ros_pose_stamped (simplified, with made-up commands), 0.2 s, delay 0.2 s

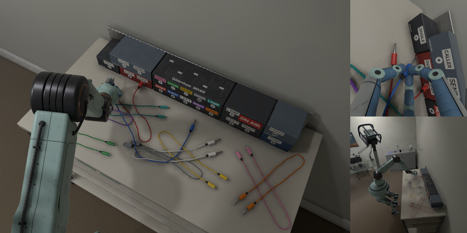R 589 317 54, 72 39 -58, 67 -62 41, 8, tips 0 -14 146, 6 4 144, -12 8 147. Base. Camera 70 -257 1046, 45 24 -86, 50 -87 2
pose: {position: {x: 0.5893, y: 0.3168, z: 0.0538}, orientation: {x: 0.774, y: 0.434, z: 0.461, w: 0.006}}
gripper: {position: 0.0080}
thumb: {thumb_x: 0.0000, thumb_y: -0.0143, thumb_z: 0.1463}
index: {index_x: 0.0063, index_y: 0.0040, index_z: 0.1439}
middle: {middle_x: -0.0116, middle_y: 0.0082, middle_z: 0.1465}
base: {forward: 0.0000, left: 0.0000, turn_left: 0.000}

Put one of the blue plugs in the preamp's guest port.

pose: {position: {x: 0.6070, y: 0.3099, z: 0.0461}, orientation: {x: 0.831, y: 0.310, z: 0.455, w: 0.077}}
gripper: {position: 0.0000}
thumb: {thumb_x: 0.0005, thumb_y: -0.0068, thumb_z: 0.1422}
index: {index_x: 0.0032, index_y: 0.0020, index_z: 0.1418}
middle: {middle_x: -0.0057, middle_y: -0.0008, middle_z: 0.1426}
